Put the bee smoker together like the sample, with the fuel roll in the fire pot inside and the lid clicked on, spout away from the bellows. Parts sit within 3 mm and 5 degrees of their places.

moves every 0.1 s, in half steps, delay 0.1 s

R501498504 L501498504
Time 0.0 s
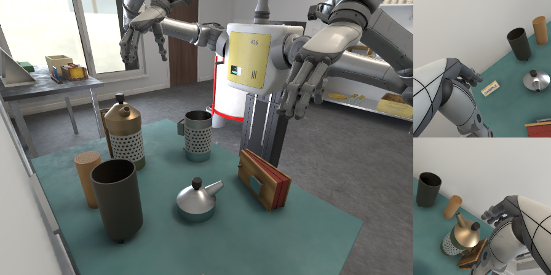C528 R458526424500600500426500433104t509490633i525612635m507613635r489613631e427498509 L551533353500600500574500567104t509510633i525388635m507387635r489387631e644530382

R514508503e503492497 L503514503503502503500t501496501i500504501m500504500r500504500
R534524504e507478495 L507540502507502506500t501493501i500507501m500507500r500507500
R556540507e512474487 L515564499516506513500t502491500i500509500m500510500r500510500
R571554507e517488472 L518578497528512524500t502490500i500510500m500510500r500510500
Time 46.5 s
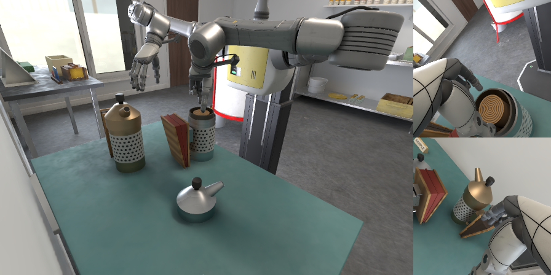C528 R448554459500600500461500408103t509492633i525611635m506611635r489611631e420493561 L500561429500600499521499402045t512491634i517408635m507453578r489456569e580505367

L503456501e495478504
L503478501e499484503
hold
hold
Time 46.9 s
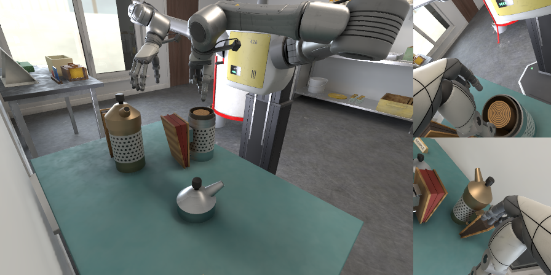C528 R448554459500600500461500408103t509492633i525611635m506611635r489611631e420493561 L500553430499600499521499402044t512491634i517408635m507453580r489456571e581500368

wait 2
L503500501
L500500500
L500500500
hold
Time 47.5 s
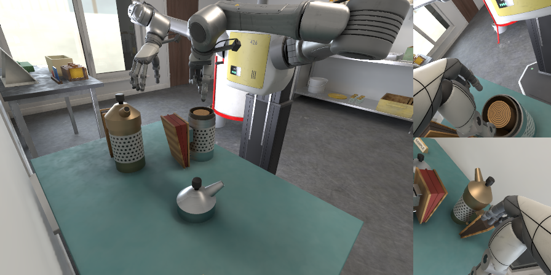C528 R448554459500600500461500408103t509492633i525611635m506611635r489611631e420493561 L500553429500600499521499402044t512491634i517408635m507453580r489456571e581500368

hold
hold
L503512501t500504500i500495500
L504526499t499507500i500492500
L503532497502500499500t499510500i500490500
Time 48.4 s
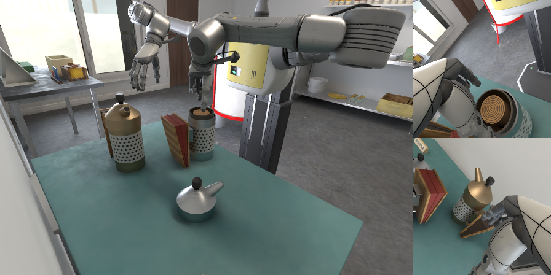C528 R448554459500600500461500408103t509492633i525611635m506611635r489611631e420493561 L500561429500600500521500402066t510505634i516393635m507453580r489456571e581505367

L503524501
L503522501
L503516501
L501508502
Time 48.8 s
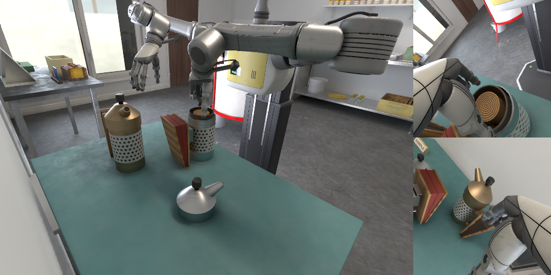C528 R448554459500600500461500408103t509492633i525611635m506611635r489611631e420493561 L500567428500600500521500402068t509506634i516391635m507453580r489456571e581508367

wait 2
L503498501
Lt500499500
L503500501t501496500i500503500
L503502501
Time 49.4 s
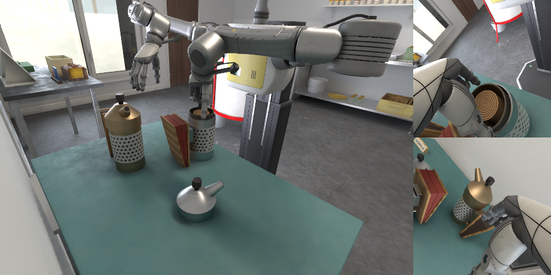C528 R448554459500600500461500408103t509492633i525611635m506611635r489611631e420493561 L500568428500600500521500402067t509506634i516391635m507453580r489456571e581508367

Lt501497500i500504500
Lt501497500i500504500
Lt501496500i500505500
Li500504500
Lt500501500i500499500
Lt500496501i500504501m500500499r500500499
Lt500491501i500509501m500500496r500500497
Lt500488501i500512501
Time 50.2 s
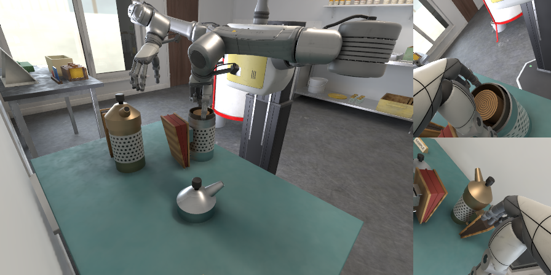C528 R448554459500600500461500408103t509492633i525611635m506611635r489611631e420493561 L500568428500600500521500402058t510500634i516399636m507453580r489456571e581509367

Lt500489501m500500497r500500497
Lt500489501m500500497r500500497
Lt500489501m500500497r500500497
Lt500489501m500500497r500500497
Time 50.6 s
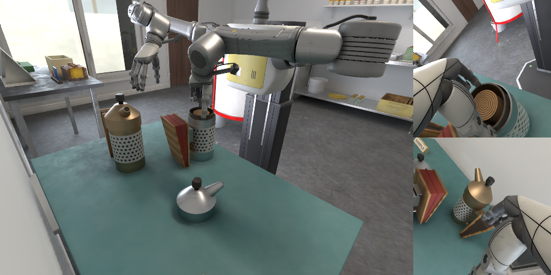C528 R448554459500600500461500408103t509492633i525611635m506611635r489611631e420493561 L500568428500600500521500402057t510499634i516400636m507453576r489456567e581509367

Lt500489500m500500497r500499497
Lt500489500m500500497r500499497
L501498502t500489500m500500497r500499497
L501494502t500489501m500500497
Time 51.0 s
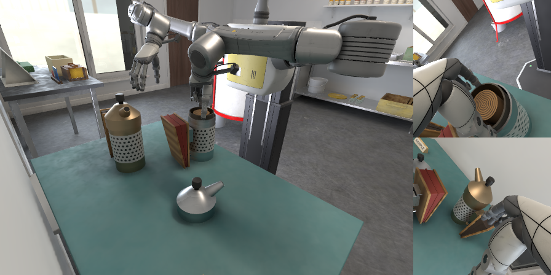C528 R448554459500600500461500408103t509492633i525611635m506611635r489611631e420493561 L500568428500600500521500402057t510499634i516400636m507452571r489455563e581509367

L503492501t500489501m500499497r500499498
Lt500489501
L504496500t500489501i501511501r500499499
Lt500489501
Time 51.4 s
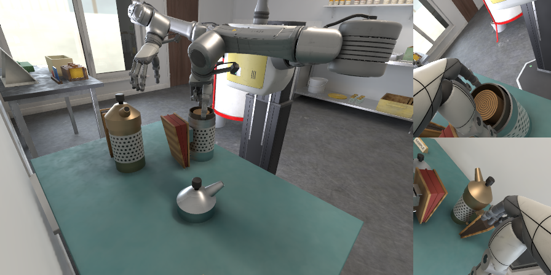C528 R448554459500600500461500408103t509492633i525611635m506611635r489611631e420493561 L500568428500600500521500402057t510499634i516400636m507452568r489454560e581508367

L503498501t499489501
L503502501t499489501
L503504501t500489501
L501502502t500489501
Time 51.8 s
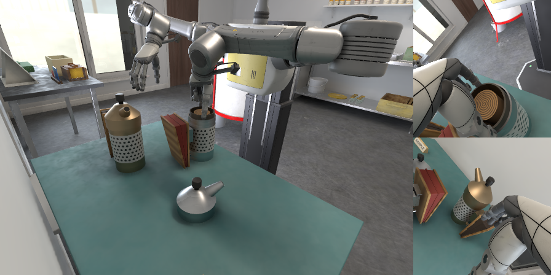C528 R448554459500600500461500408103t509492633i525611635m506611635r489611631e420493561 L501568428500600500521500402057t510499634i517400636m507451568r489454560e581509367

Lt500489500
Lt500489501
L503500501t500489501
Lt500489501
Lt500491501i500508501
Lt500497500i500503500
Lt500501500i500499500
hold
Lt500501500
Li500499500
Lt499502500i500498500
Lt499503500i500497500
Li500497500m500501502r500501502
Lt500502500i500497500m500501506r500501505
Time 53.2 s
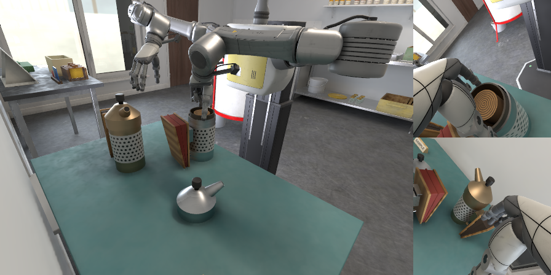C528 R448554459500600500461500408103t509492633i525611635m506611635r489611631e420493561 L501569428500600500521500402064t510504634i517395636m507452568r489454560e581509367

Lm500502508r500501506
Lt500501500i500499500m500501508r500501506
L501496502m500500506r500501505
L503480501t500501500r500501504e494488502
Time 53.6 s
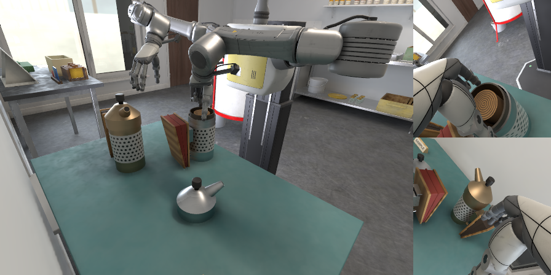C528 R448554459500600500461500408103t509492633i525611635m506611635r489611631e420493561 L500568428500600500521500402066t509505634i517392636m507454578r489456568e581509367

L503460501m500499502r500501503e499476503
L503448501e500470504
L501448502m500500501
L501464502
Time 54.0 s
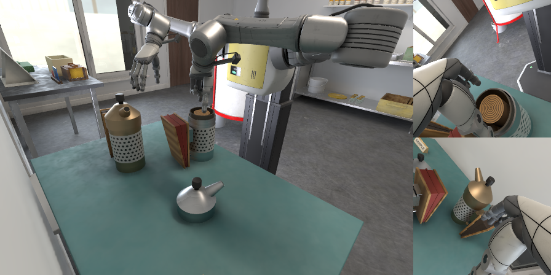C528 R448554459500600500461500408103t509492633i525611635m506611635r489611631e420493561 L501560428500600500521500402067t509506634i517392636m507453580r489457571e582504367

hold
L503498501
hold
L502498499i500501500
L502488482t501497500i500504500
